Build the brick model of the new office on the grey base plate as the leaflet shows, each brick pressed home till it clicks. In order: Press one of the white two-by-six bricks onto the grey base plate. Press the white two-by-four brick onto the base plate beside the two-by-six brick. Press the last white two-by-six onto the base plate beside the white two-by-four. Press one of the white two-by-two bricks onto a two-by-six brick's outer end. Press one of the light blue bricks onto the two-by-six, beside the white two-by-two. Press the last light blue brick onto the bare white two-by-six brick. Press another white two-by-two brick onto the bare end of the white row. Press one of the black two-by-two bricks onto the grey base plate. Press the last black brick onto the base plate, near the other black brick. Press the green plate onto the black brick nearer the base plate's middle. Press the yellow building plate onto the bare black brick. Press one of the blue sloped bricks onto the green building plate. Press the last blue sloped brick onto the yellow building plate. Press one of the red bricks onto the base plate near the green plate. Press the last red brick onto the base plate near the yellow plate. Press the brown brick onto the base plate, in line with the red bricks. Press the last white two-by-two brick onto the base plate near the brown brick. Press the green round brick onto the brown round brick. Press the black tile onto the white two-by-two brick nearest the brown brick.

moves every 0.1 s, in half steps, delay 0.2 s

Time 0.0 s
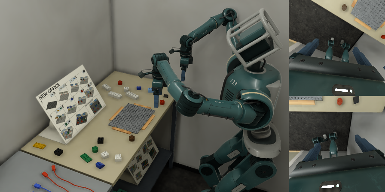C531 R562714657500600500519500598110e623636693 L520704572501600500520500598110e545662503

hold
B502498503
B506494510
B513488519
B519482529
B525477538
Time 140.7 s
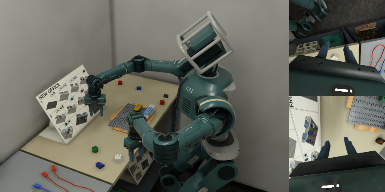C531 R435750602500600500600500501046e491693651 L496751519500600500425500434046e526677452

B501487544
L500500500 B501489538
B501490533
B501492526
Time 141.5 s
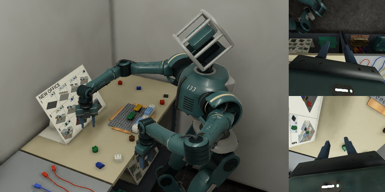C531 R429750580500600500598500522046e474693639 L506751511500600500440500420046e548677452

hold
hold
hold
R502500496500502500500
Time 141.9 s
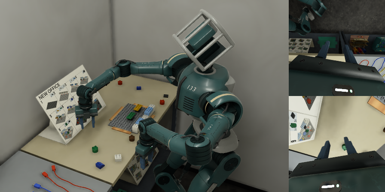C531 R429750580500600500598500522046e474693639 L506751511500600500440500420046e548677452

R508500482500510500500
R516500463500518500500
R521502452500526500500
R521504446500532500500
R522504444500536500500
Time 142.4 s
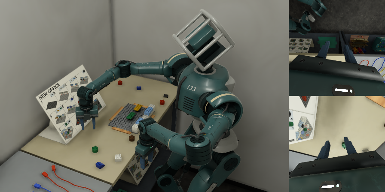C531 R431750574500600500599500512046e473694635 L506751511500600500440500420046e548677452

R525504443500536500500
R525506443499534502500
R525506443497534501500
R522508444498534499500
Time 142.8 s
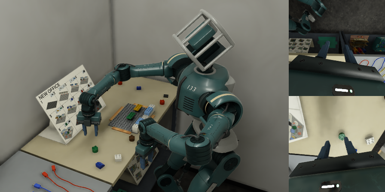C531 R436751562500600501599500485046e473695625 L506751511500600500440500420046e548677452

R522510444500536500500
R524512445500536500500
R524514445500534500500
R524518445500534500500
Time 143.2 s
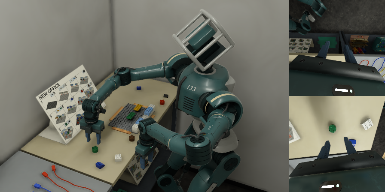C531 R441753549500600500591500459046e474696615 L506751511500600500440500420046e548677452

R523522447499534502500
R521526452499532502500
R517532460500528500500
R512534472500520500500
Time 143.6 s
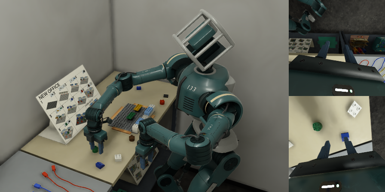C531 R446757537500600500578500437046e477699604 L506751511500600500440500420046e548677452

R507532483500512500500
R503518493500506500500
R501506498
hold
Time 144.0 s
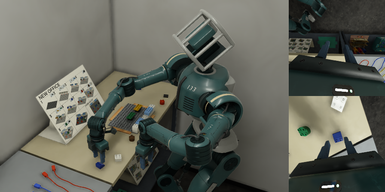C531 R448764532500600500568500427046e480702599 L506751511500600500440500420046e548677452

hold
R503512499499488502500
R504524500499478502500
R504534500500480500500
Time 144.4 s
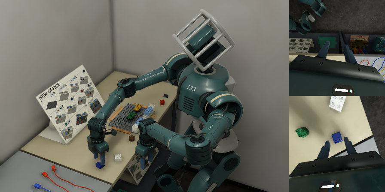C531 R449765532500600500570500429046e480702599 L506751511500600500440500420046e548677452

R503534499498488499500
R503524499
R499508502
hold
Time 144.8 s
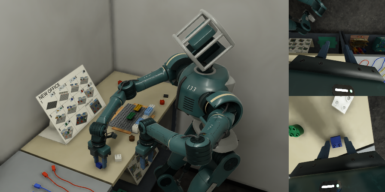C531 R449772532500600499577500437046e481705599 L506751511500600500440500420046e548677452

R500500500500500500460
R500500500500500500460
R500500500500500500460
hold
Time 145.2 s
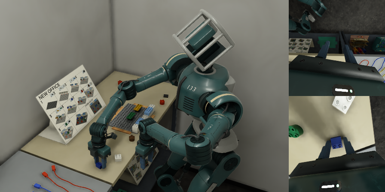C531 R449772532500600499577500437032e481705599 L506751511500600500440500420046e548677452

hold
hold
R501476507500496500500
R506454516500492500500
R512450533501482498500
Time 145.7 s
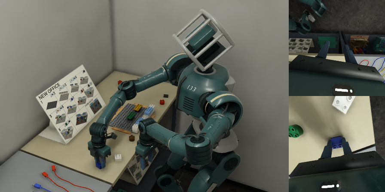C531 R449770532500600499578500438031e480704601 L506751511500600500440500420046e548677452

R517458551501472498500
R520466561500466500500
R522474564501464498500
R523480567501464498500
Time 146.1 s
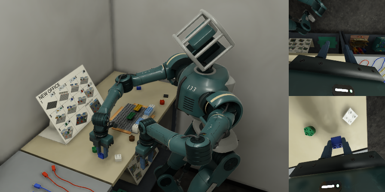C531 R453761542499600499588500453031e475700614 L506751511500600500440500420046e548677452

R523484567501464498500
R523486569503464499500
R523488569503464499500
R523490567500464500500
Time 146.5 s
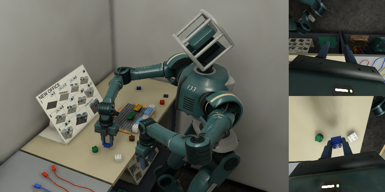C531 R458757557500600500598500480031e474698631 L506751511500600500440500420046e548677452

R522492566500464500500
R522494566501464498500
R523494567501464498500
R523494567501464498500
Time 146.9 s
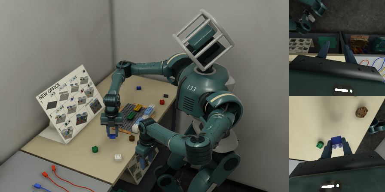C531 R463755572500600500600500508031e476696646 L506751511500600500440500420046e548677452

R523496569500464500500
R523498567500464500500
R523498569501464498500
R523500569501464498500
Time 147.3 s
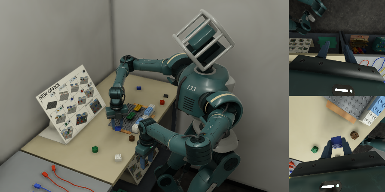C531 R469754587499600499594501535031e481695661 L506751511500600500440500420046e548677452

R523502569503464499500
R523502567502464501500
R523502569500464500500
R523504569501464498500
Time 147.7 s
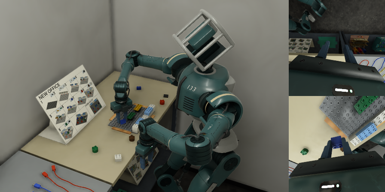C531 R474754602500600500580500560031e489693675 L506751511500600500440501420046e548677452

R523506567501464498500
R522508566500464500500
R523510569500464500500
R522514566500466500500
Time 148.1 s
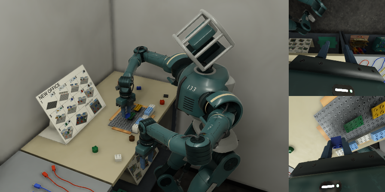C531 R479755617500600500561500579031e502692688 L506751511500600500440501420046e548677452

R520518559503470499500
R515526541503480499500
R508528523500490500500
R503518508
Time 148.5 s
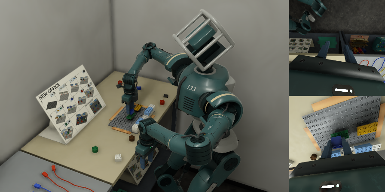C531 R483760629500600500543500590031e514690696 L506751511500600500440500420046e548677452

R501506503
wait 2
R498502499
R499504497
R499508497
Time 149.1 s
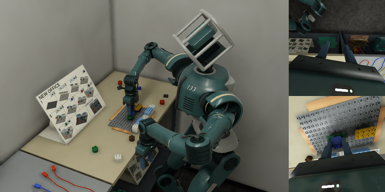C531 R484762630500600500541500591031e515690697 L506751511500600500440500420046e548677452

R500508500
hold
R500502500
hold
